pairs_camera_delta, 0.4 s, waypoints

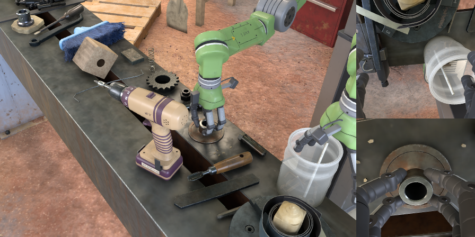R 82 19 1070, 0 75 66, 49 58 -65, 20, tips 19 -18 146, 18 18 146, -18 19 146, -18 -17 146. L 298 95 716, 0 75 66, -49 -58 66, 126, tips 18 74 147, 18 -74 147, -18 -74 147, -18 74 147. Camera 1627, 0 -75 -66

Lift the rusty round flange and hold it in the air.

R: position x=-2 y=-16 z=-13 rotation rx=+0.1 ry=+0.4 rz=+0.3 grip=-16 thumb thumb_x=-1 thumb_y=+23 thumb_z=-11 index index_x=+0 index_y=-31 index_z=-16 middle middle_x=+0 middle_y=-32 middle_z=-16 ring ring_x=+0 ring_y=+31 ring_z=-16 | L: position x=-2 y=-3 z=+4 rotation rx=-0.4 ry=+2.9 rz=+3.1 grip=-22 thumb thumb_x=+0 thumb_y=-14 thumb_z=+0 index index_x=+0 index_y=+15 index_z=+0 middle middle_x=+0 middle_y=+15 middle_z=+0 ring ring_x=+0 ring_y=-15 ring_z=+0
